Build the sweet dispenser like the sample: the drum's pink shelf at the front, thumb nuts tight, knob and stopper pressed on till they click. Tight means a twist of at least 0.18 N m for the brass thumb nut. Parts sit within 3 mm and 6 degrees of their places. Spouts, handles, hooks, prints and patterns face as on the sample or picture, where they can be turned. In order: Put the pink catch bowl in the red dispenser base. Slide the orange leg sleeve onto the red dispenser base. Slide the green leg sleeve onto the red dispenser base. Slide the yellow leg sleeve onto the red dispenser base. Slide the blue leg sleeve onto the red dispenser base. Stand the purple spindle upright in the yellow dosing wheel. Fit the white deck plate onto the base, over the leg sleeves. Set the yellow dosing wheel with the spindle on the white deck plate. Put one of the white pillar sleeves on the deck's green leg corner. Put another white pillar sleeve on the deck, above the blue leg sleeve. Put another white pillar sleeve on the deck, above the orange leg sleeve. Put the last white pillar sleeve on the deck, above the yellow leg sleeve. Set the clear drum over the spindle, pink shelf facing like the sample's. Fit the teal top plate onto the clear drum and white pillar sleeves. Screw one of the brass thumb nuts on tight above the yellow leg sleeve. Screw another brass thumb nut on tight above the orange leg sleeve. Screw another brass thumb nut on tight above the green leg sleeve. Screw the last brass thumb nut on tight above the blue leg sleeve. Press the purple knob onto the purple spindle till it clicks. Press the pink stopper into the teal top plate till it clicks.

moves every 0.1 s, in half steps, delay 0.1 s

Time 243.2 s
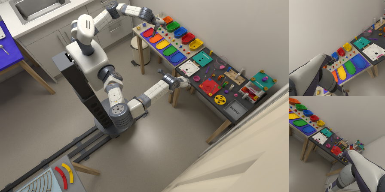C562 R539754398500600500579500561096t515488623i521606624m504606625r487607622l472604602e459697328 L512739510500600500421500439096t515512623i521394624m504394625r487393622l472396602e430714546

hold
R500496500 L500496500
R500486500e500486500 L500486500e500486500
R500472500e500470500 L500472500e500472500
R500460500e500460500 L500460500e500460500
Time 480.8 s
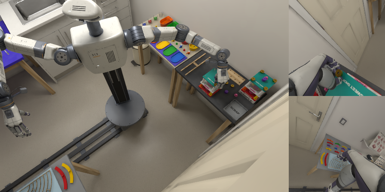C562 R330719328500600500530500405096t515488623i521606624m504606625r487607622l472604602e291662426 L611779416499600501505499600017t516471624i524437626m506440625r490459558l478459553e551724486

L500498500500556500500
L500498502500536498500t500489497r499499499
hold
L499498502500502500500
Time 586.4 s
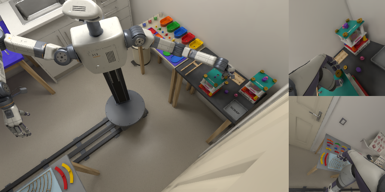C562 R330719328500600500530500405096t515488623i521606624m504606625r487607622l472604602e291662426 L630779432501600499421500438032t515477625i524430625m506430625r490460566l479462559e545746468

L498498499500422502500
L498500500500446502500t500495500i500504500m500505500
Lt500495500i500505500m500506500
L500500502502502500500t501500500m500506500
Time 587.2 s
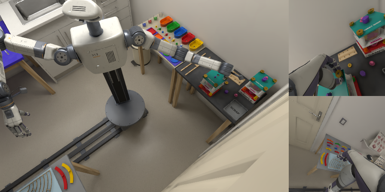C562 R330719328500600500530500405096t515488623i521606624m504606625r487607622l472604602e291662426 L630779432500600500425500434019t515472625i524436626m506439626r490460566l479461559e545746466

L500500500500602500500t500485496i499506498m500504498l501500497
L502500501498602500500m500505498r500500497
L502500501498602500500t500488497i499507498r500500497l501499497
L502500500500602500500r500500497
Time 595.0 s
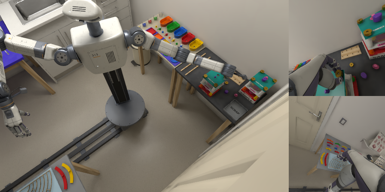C562 R330719328500600500530500405096t515488623i521606624m504606625r487607622l472604602e291663426 L630779432500600500451500413018t516471624i524439626m506439625r490460563l479461557e548742456

L500500502500544500500l500500498
L499500502500560500500r500500497l500500498
L499500502500564500500m499508497l500500498
L500500502500564500500t501480494i498512496r500499497l500499498
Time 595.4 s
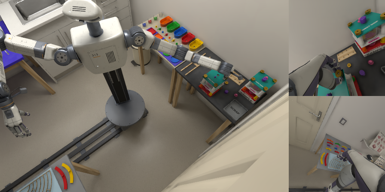C562 R330719328500600500530500405096t515488623i521606624m504606625r487607622l472604602e291663426 L630779432500600500425500434017t516471624i524438626m506439625r490460560l479461554e545745468

L500500502500562500500t501477492i498514495m500510496
L500500502500564500500t501476492l500499499
L500500502500562500500i497514495r499499499l500499499
L500500500500546500500
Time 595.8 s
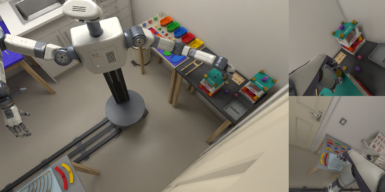C562 R330719328500600500530500405096t515488623i521606624m504606625r487607622l472604602e291663426 L630779432500600500403500476016t516471624i525439626m507440625r491459558l479460552e542746480

Ll500499499
Lm499509496r500499499
Lt501483495i497511496m499506497l500499499
Lr500499499
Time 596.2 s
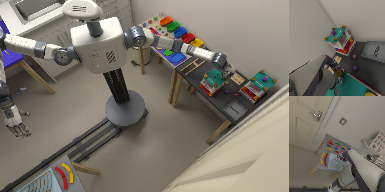C562 R330719327500600500530500405096t515488623i521606624m504606625r487607622l472604602e291663426 L630779432500600500401500489017t515471624i525438626m506439625r490458556l478458551e542746481

L500500502500520500500r500499499
L500500502500546500500e493490531
L499500502500560500500
L500500502500562500500t501480494i498513496m500508497
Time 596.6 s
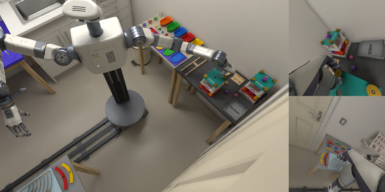C562 R330719328500600500530500405096t515488623i521606624m504606625r487607622l472604602e291662426 L630779432500600500401500517017t516470624i524438626m506439625r490457556l478458551e541744486

L500500502500562500500t501478492i497515495m500509496
L500500502500564500500t501476491m500510496
L500500502500566500500
L500500502498562500500t500477492i497516494
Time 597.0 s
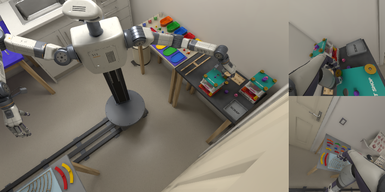C562 R330719328500600500530500405096t515488623i521606624m504606625r487607622l472604602e291662426 L630779432500600500424500565016t517470624i524437626m506439625r490457556l478458551e542741489

L500500500498544500500t500478492
L500500500500520500500
hold
hold
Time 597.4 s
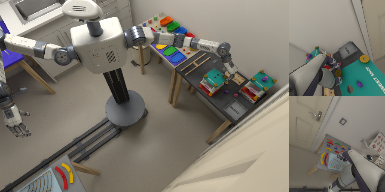C562 R330719328500600500530500405096t515488623i521606624m504606625r487607622l472604602e291662426 L630779432500600500433500575016t516470624i524438626m506440625r490457556l478458551e544739488

hold
L500500502500518500500
L500500502500534500500
L500500500500540500500
L500500500500538500500
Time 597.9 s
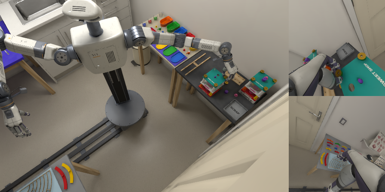C562 R330719328500600500530500405096t515488623i521606624m504606625r487607622l472604602e291662426 L631779432500600500449500586016t517470624i524438626m506440625r490457556l478458551e546737486

L498500500500524500500
L499500502500510500500t498477492m500509496
hold
hold
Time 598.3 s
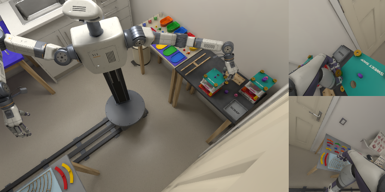C562 R330719327500600500530500405096t515488623i521606624m504606625r487607622l472604602e291662426 L631779432500600500459501591016t517470624i524438626m505439625r490457556l478458551e547735484

L498500500500496500500t498483494i498512496m500507497
L498500500500490500500t500494499i499504499m500502499
L499500502500476500500t500501500i500499500m500499500
L499500502500456502500t501503500i500497500m500497500
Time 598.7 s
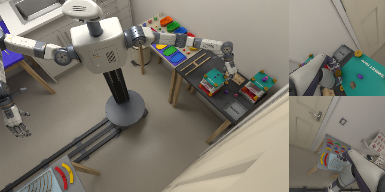C562 R330719328500600500530500405096t515488623i521606624m504606625r487607622l472604602e291662426 L630779432500600500450501587018t516471624i525437626m505438625r490457556l478458551e546737486

L498502500500432502500t501505500i500495500m500496500e472540513
L500502500500414500500t500507500i499492499m500492500r500502504l500502504
L500498500500404498500t499504500i498493499m501492500r500501503l500501503e478536495
L500498500500400500500i499497499m501496500r500502506l501502506
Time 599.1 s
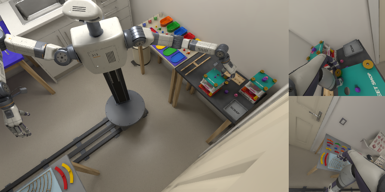C562 R330718328500600500530500405096t515488623i521606624m504606625r487607622l472604602e291663426 L630779433500600500410500544032t516477624i524429625m506430625r490459558l478459553e540745487

L500500498500398500500t499500500i500501500l500500503
L500500498502398500500l500500503
L500500498502400500500r500500502l500500502
L500500500500398500500r500500502
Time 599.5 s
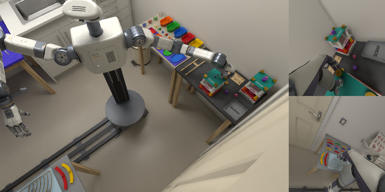C562 R330719328500600500530500405096t515488623i521606624m504606625r487607622l472604602e291663426 L630779432500600499408500462032t516477624i524429625m506429625r490460563l478460558e542748476

L500500500500398500500r500500502
L500500498500400502500t500496500i500505500m500504500r500500503l501501502
L500498498500418502500t500495500m500505500r500500502
L498498499502440501500i500505500m500505500
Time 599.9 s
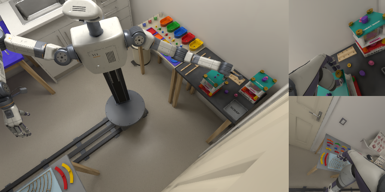C562 R330719328500600500530500405096t515488623i521606624m504606625r487607622l472604602e291662426 L630779432501600499446500416026t516474624i524433625m506432625r490460566l479461559e547744456

L498500500502468501500t499496500i500505500m500505500
L500500502500492502500t500501500i500505500m500505500
L500500502i500506500m500505500
L500502502500502500500i500501500m500505500
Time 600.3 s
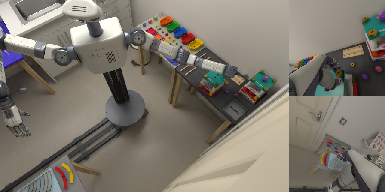C562 R330719328500600500530500405096t515488623i521606624m504606625r487607622l472604602e291663426 L630779432500600500458500409021t515474625i524438626m506438625r490460566l479461560e548742452

Lm500505500
L500500498t500498500i499503500m500501500
Lt501489498i499507498m500503498r500500499l500500499
Lt501481495i498511497m499507496r500500497l500500497
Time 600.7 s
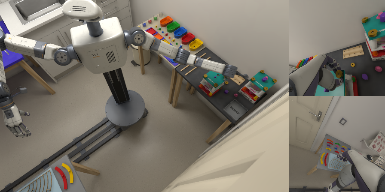C562 R330719328500600500530500405096t515488623i521606624m504606625r487607622l472604602e291663426 L630779432500600500458500409019t515474625i524439626m506440626r490460566l479461560e548742452

L500500498500504500500m499508496l501500497
L500500500500524500500t502482495i498511496m499509496r500500497
L500500500500548500500i498512496r500500497l501499497
L500500500500560500500t502481495i498513496
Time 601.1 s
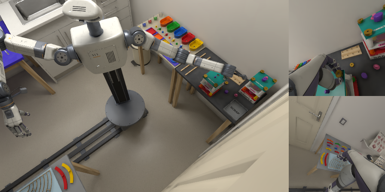C562 R330719328500600500530500405096t515488623i521606624m504606625r487607622l472604602e291663426 L630779432500600500442500419016t516472624i524439626m505442625r490460562l479461556e546745458

L500500500500562500500t501480494m500508497r500500497l500500498e487514571
L502500500500564500500t499478492i497516494m500508496r500500497l500500498
L501500498498564500500t498477492i497517494l500500498
L501500498498564500500r500499498l500499498
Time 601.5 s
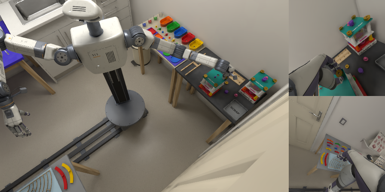C562 R330719328500600500530500405096t515488623i521606624m504606625r487607622l472604602e291663426 L630779433500600500411500454015t518471624i523438626m505444624r491460559l479460553e543747472

L500500498500560500500t497477492
L500500498500540500500m500507497r499499499l500499499
hold
Lt496477492i498518493m500506497r500499499l500499499
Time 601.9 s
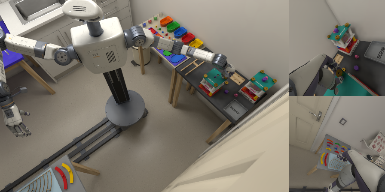C562 R330718328500600500530500405096t515488623i521606624m504606625r487607622l472604602e291663426 L630779433500600500402500482015t518471624i523438627m505444624r490459557l478459552e541748479

hold
L500500498
Lt495477492r499499499
hold
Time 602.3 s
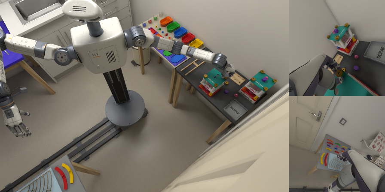C562 R330718328500600500530500405096t515488623i521606624m504606625r487607622l472604602e291663426 L630779433500600500402500482015t517471624i525438626m506444624r490458556l478458551e541748479

hold
L499500496500496500500t496479493i497516494m500505497r500499500
L497500497500492500500t499491498i499507498m500502499
L497500497500480500500t501500500i500499500m500499500r500501500
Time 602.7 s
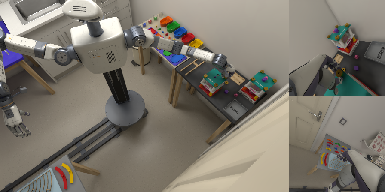C562 R330718328500600500530500405096t515488623i521606624m504606625r487607622l472604602e291663426 L630779433501600500403501477016t516471624i525438626m506443625r490457556l478458551e541748478

L499500496500464500500t501503500i500498500m500498500r500501500
L499500496500444502500t501505500i500496500m500497500
L499500496500430502500t500508500i500490499m500489500r500501502l500501501
L500500498500422500500t499505500i499492499m500487500r500501506l501502505
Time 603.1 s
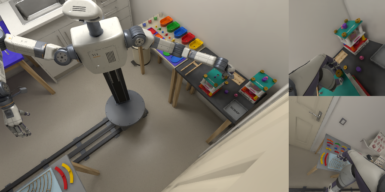C562 R330719328500600500530500405096t515488623i521606624m504606625r487607622l472604602e291663426 L630779432500600500421500439030t516478624i525430626m506434625r490459557l478459552e544747469

L498500500500422500500t499493500i499508499m501497500r500501509l501502508
L498500500500438500500t499493500i499506500m501499500
L500500500502456500500t499493500i500506500m500499500r500500504
Lt500495500
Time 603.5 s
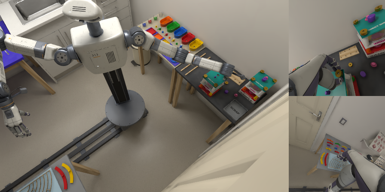C562 R330719328500600500530500405096t515488623i521606624m504606625r487607622l472604602e291663426 L630779432500600500450500413024t515472625i524435626m506431625r490460565l479461559e547744455

Lt500496499i499504499m500502500
Lt502487496i499508498m500508498r500500498l500500498
Lt503479492i498512496m500512496r500500497
Lt503477492i498513496m500510497r500500497l501500497
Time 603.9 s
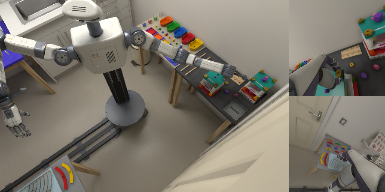C562 R330719328500600500530500405096t515488623i521606624m504606625r487607622l472604602e291663426 L630779432500600500452500412017t515469624i524437626m506438623r490460564l479461557e547744454

L500498502t503477492i498514495m500507498r500500497
Lm500505498r500500497l501499498
Lr500500497l500500498
L500498502500506500500r500500497l500500498
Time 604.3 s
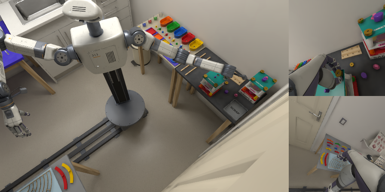C562 R330719328500600500530500405096t515488623i521606624m504606625r487607622l472604602e291663426 L630779432500600500452500412016t515470624i525437625m506439623r490460561l479460555e547744454

L500498502500526500500
L500498502500550500500m500504499r500499497l500499498
L501498504500560500500e487514571
L501498504500564500500
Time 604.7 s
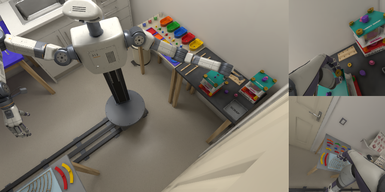C562 R330719328500600500530500405096t515488623i521606624m504606625r487607622l472604602e291663426 L630779432500600500428500431016t519469624i525437625m506440623r490459557l479459552e545747464

L502498501500564500500t497477492r500499499l500499499
L504498499498560500500
L504498499498538499500t492478492i497515495m500501499r500499499l500499499
L502498500500514498500
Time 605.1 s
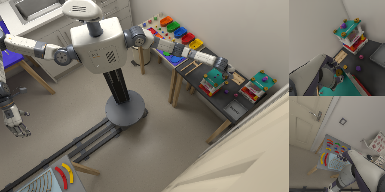C562 R330719328500600500530500405096t515488623i521606624m504606625r487607622l472604602e291663426 L630779433500600500407500463015t522469624i525436626m506441623r490458557l478458551e543748474

hold
Lt491478492r499499499
hold
L502498500500500500500t489478491
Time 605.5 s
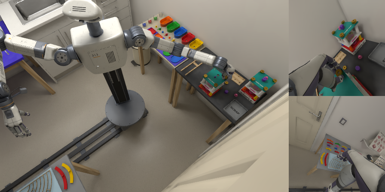C562 R330719328500600500530500405096t515488623i521606624m504606625r487607622l472604602e291663426 L630779432500600500407500464015t521468624i524436626m505441623r490457556l478458551e542748475

L504498499500498500500t493484494i498511496
L504498499500498500500t497495499i499504499m500501500
Lt501501500i500499500m500499500
Lt501503500i500497500m500497500
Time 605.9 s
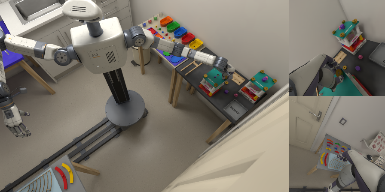C562 R330719328500600500530500405096t515488623i521606624m504606625r487607622l472604602e291663426 L630779432500600500407500462018t522471624i524435626m505440623r490457556l478458551e543748474

Lt500504500i500495500m500494500
L500500500t496507500i500493500m501489501r500502504l501502503
L498500500500498500500t495506500i500495500m501491502r500501503l500501503
Lt495504500i500498500m501495502r500501507l501502505
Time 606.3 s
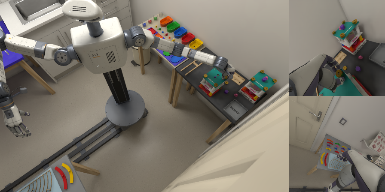C562 R330719328500600500530500405096t515488623i521606624m504606625r487607622l472604602e291663426 L630779432500600500408500462032t518477624i524429626m506430624r490459558l478459553e543748474

Lt497501500r500501504l500501503
L500498500r500500502
L500482500r500500502l500500502
L502464500500502500500t499502500i500498500m500498500
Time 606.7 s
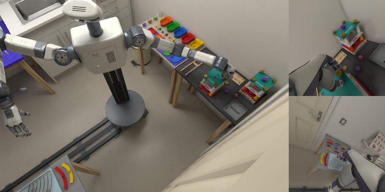C562 R330719328500600500530500405096t515488623i521606624m504606625r487607622l472604602e291663426 L630777433500600500408500461034t516478624i524429626m506429625r490459562l478460557e543747474

L502454500500512500500r500500502
L502456501500522500500r500500502l501500502
L508474508500528500500
L515496511500534500500
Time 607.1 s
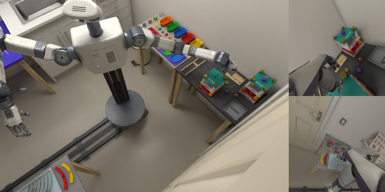C562 R330719328500600500530500405096t515488623i521606624m504606625r487607622l472604602e291663426 L631769433500600500403500475038t515480624i524427626m506427625r490459565l479461559e544745477

L519510512500536500500r500500501
L521512511500536500500e498492523
L519512512500536498500
L517512512500536498500
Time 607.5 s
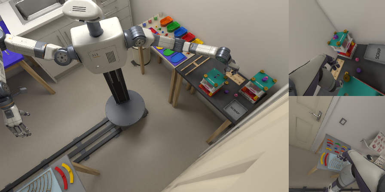C562 R330719328500600500530500405096t515488623i521606624m504606625r487607622l472604602e291663426 L635771435501600500400500502038t515480624i524427626m506427625r490459566l479461560e544743482

L517512512498534500500
L519510512498534500500
L519512512500536500500
L519514512500536500500
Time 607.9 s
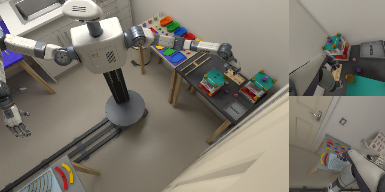C562 R330719328500600500530500405096t515488623i521606624m504606625r487607622l472604602e291663426 L639774438500600500404500528038t515480624i524427626m506427625r490459566l479461560e544741483

L519512512500536500500
L517512510500536500500
L517512510500536500500
L519510510500534498500
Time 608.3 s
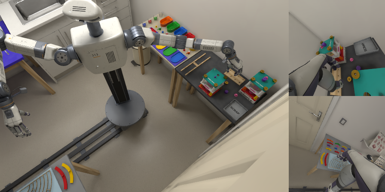C562 R330719328500600500530500405096t515488623i521606624m504606625r487607622l472604602e291663426 L643777440499600500415500553038t515480624i524427626m506427625r490459566l479461560e547737482

L517510512500532498500
L515510511500530500500
L512508507502524500500
L509506504502516500500
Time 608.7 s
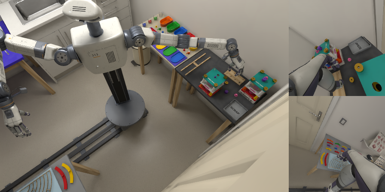C562 R330719328500600500530500405096t515488623i521606624m504606625r487607622l472604602e291663426 L647779442500600500430500571038t515480624i524427626m506427625r490459566l479461560e552732477

L505504505500510500500
L503502503500508500500
L502500501
hold
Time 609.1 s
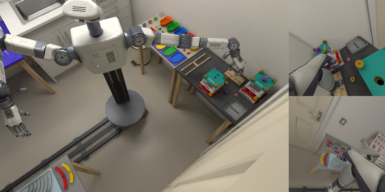C562 R330719328500600500530500405096t515488623i521606624m504606625r487607622l472604602e291663426 L647779443500600500433500574038t515480624i524427626m506427625r490459566l479461560e553729474

hold
hold
R500504500 L500504500
R500514500e500514500 L500514500e499514504
R500530500e500530500 L500530500e499530504
